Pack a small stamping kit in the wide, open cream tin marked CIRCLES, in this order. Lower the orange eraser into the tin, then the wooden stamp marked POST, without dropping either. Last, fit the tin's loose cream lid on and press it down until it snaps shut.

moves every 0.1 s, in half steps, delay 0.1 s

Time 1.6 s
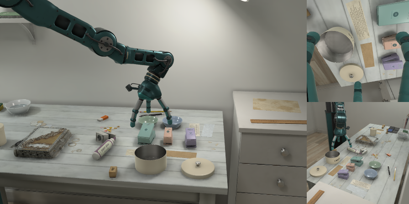C522 R495643567500600500581500559148t500416653i573542653m427542653e455561549

hold
R501500507503496499500t500506500i495497500m505497500
R501498521505488498500t500512500i490494500m510494500
R498496535506480496500t500511500i490494500m510494500
R498494548509474495500t500509500i491495500m509495500
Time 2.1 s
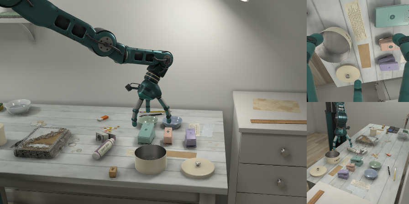C522 R495643570501600503577498563134t500425653i565538653m435538653e455561550

R496496558511468496500t500506500i491495500m509495500
R494494562513466495500t500505500i491495500m509495500
R490492562513464495500t500505500i491495500m509495500
R488492561511464496500t500507500i491495500m509495500
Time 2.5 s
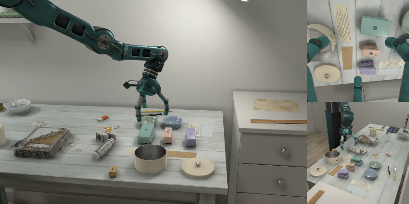C522 R494642583502599512560489579112t500433653i555532653m445532653e452560555

R489490559511464496500t500508500i491495500m509495500
R487490558511464496500t500508500i490494500m510494500
R482492558509464495500t500508500i490494500m510494500
R481492557509464495500t500508500i490494500m510494500
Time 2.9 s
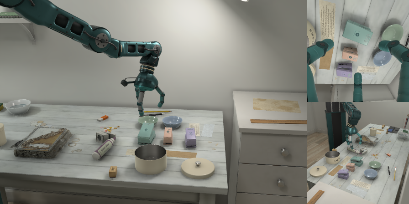C522 R491639597501598520533481592086t500443653i542524653m458524653e447560562

R478490554508462497500t500508500i490494500m510494500
R478490554508462497500t500508500i489494500m511494500
R476488553508464497500t500511500i495497500m505497500
R474490552506464496500t500512500i495497500m505497500
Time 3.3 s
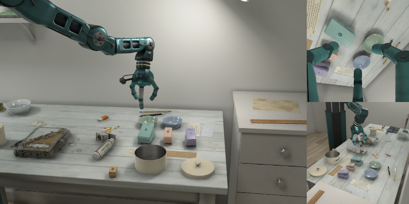C522 R487637608497597525509475596064t500452653i532518653m468518653e444559566

R473490549506462496500t500513500
R472488548506462496500t500502499i494497498m506497498
R470488548506464496500t500506498i490494497m510494497
R469488545504464496500t500503499i498499499m502499499
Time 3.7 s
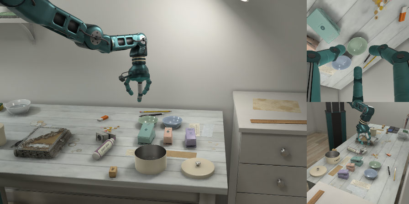C522 R481635618492596528482471594050t500463652i527516652m473516652e440559570

R467488544504462496500t500503500i503502501m497502501
R465488543502462496500
R466488541502462496500
R467488540503462495500
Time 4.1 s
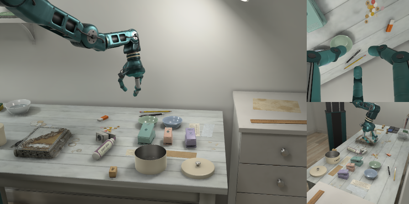C522 R473632628487596527456470585048t500466652i528516652m472516652e435559574

R465488539503464495500
R464488538502464496500
R464486536501462494500
R463486533501462494500
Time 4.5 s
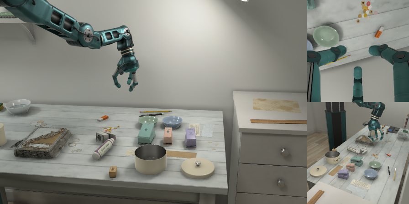C522 R466630636483596524433471569049t500466652i528516652m472516652e430559578

R463488533501464494500
R463488531499464493500
R463486531499462493500
R463486531499462493500
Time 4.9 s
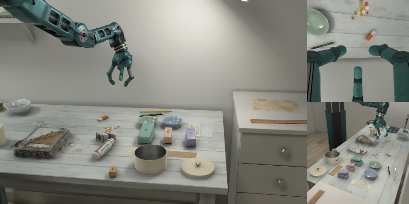C522 R457627643482597518414476544049t500466652i528516652m472516652e423559582

R463486529497464492500
R463486529497464492500
R464486527497464492500
R463484526498464490500
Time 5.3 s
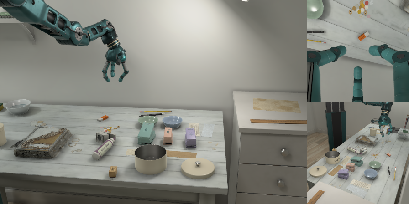C522 R449624649484598511403482519049t500466652i528516652m472516652e418558585

R463484524498464490500
R463486524496464489500
R463484524496464489500
R463482524496464489500
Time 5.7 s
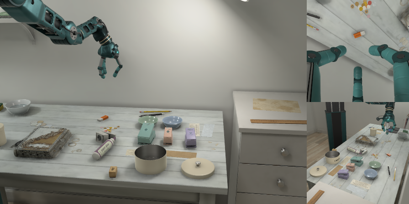C522 R441620654490599505401490493049t500466652i528516652m472516652e412558587

R466484523497466487500
R467484522497468487500
R472486515496474489500
R481490511497482492500
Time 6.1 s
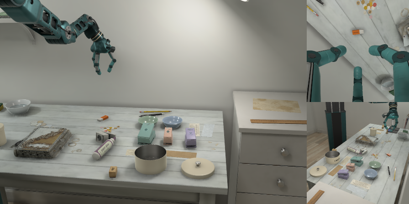C522 R435617658497600501404498472049t500466652i528516652m472516652e407558588

R489494508500488496500
hold
R500500500
hold
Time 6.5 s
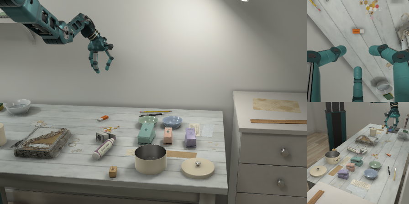C522 R433616660500600500406500465049t500466652i528516652m472516652e405558588

hold
R500502500
R500508500e500508500
R500518500e500520500
R501530498e500532500
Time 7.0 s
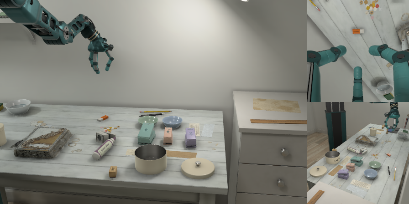C522 R433617660500600500406500465049t500466652i528516652m472516652e405559588

R500538500e500536500
R500548500e500538500
R500546500e500538500
R500540500e500538500
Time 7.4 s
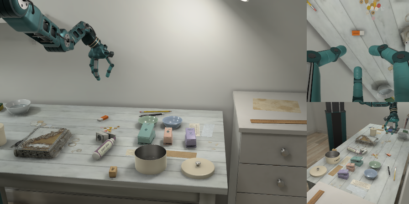C522 R433627660500600500406500465049t500466652i528516652m472516652e405566588

R500538500e502538501
R500540500e502538501
R500538500e500538500
R500536500e500538500
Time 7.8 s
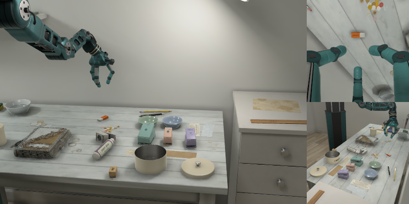C522 R433635660500600500406500465049t500466652i528516652m472516652e405574588

R500536500e500538500
R500536500e500538500
R500536500e502538501
R500536500e500538500
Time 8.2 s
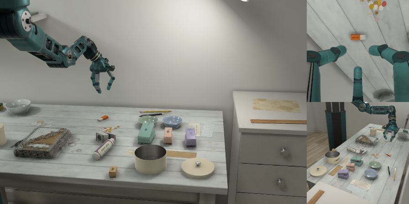C522 R433643660500600500406500465049t500466652i528516652m472516652e405582588

R500538500e500538500
R500538500e500538500
R501538498e500538500
R500536500e500536500
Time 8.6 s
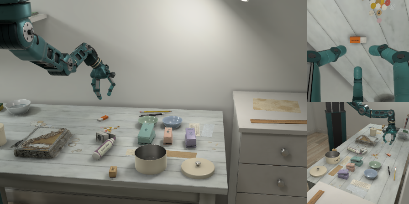C522 R433652660500600500406500465049t500466652i528516652m472516652e405592588

R500536500e502538501
R500538500e502540501
R500540500e500540500
R500538500e500540500
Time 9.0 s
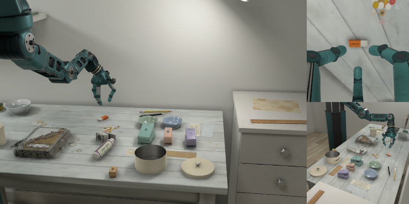C522 R433660660500600500406500465049t500466652i528516652m472516652e405601588

R500538500e500540500
R500538500e500540500
R501542498e500540500
R501540498e500538500
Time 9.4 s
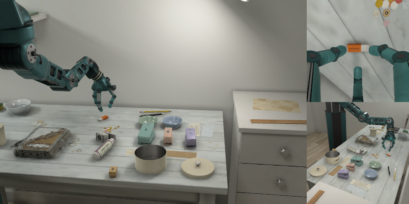C522 R433668660500600500406500465049t500466652i528516652m472516652e405607588

R500536500e502536501
R500528500e501538503
R500518500e500532500
Re500516500
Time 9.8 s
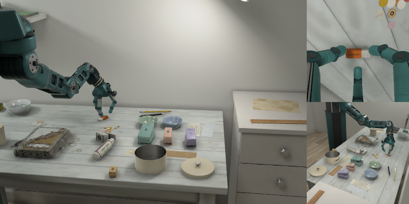C522 R433675660500600500406500465049t500466652i528516652m472516652e405615588

hold
hold
hold
hold
R500504500
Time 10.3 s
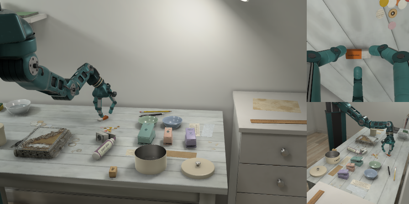C522 R433675660500600500406500465049t500466652i528516652m472516652e405617588

R500508500
R500510500
R500510500
R500510500500498500500
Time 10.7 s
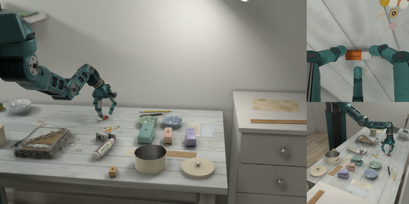C522 R433676660500600500406500465049t500466652i528516652m472516652e405617588

R500512500
R500512500
R500510500
R500510500
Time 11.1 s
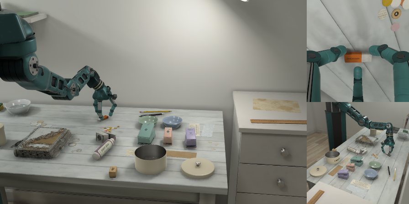C522 R433679660500600500407500464049t500466652i528516652m472516652e405617589

R500512500
R500510500
R500510500
R500510500
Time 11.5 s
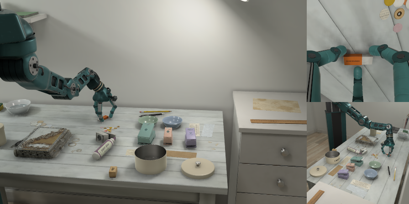C522 R433681660500600500407500464049t500466652i528516652m472516652e405616589

R500512500
R500512500
R500500500
hold
